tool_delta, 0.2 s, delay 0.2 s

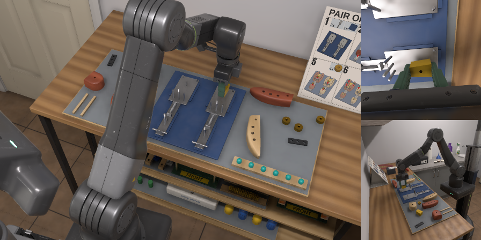R 140 929 880, 0 100 0, 38 0 93, 39. Base. Camera 993, 0 78 63, 100 0 0

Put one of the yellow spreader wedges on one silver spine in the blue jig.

R500500513500500500490
